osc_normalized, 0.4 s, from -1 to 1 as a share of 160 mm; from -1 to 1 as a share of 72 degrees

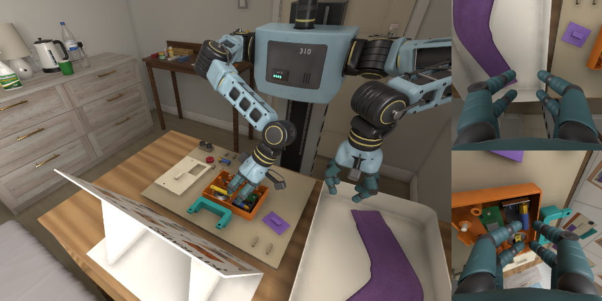R 515 5 65, 32 -38 -87, 94 0 34, 14, tips 19 -15 131, 19 16 131, -19 12 129, -19 -11 129. L 441 264 155, -3 0 -100, 0 -100 0, 32, tips 19 24 131, 19 -24 131, -19 -24 131, -19 24 131. Base. Camera 914 242 563, -67 -45 -59, -53 85 -4

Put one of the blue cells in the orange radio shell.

[-0.001, -0.001, 0.004, 0.002, 0.003, 0.000, 0.75, 0.000, 0.004, 0.000, 0.000, -0.017, 0.001, 0.000, -0.005, 0.005, 0.000, 0.002, 0.006, 0.000, 0.000, 0.000, 0.000, 0.000, 0.000, 0.41, 0.000, 0.000, 0.000, 0.000, 0.000, 0.000, 0.000, 0.000, 0.000, 0.000, 0.000, 0.000, 0.000, 0.000, 0.000]
